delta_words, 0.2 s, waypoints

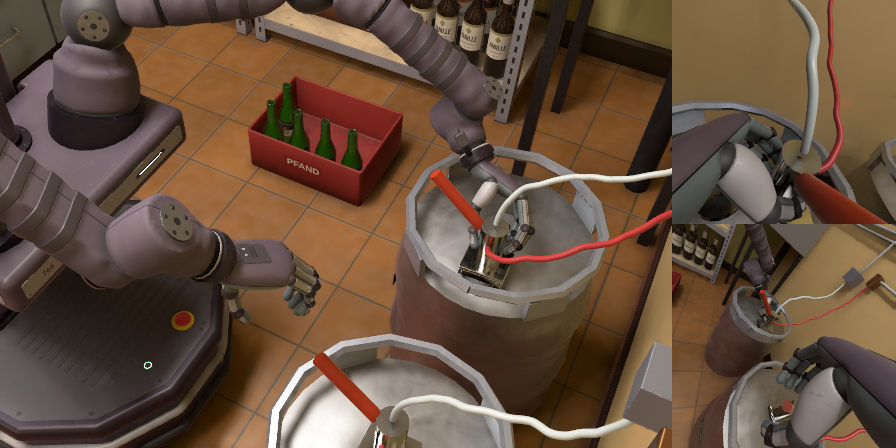R -90 882 597, 8 100 -4, 89 -6 45, 50, tips 15 9 140, 21 74 140, 4 75 140, -13 75 136, -27 78 121. L 285 1090 869, -18 62 -77, -97 0 23, 40, tips 14 -11 140, 21 -65 140, 3 -67 140, -13 -63 136, -27 -63 121. Camera 1636, 0 77 64, 100 0 0

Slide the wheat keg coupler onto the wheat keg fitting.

R left 1t500500500i500500500m500500500r500500500l500499499 L right 6 up 10 away 12 tipaway 0 close 15t503460489i499522492m501513495r500505498l500499500
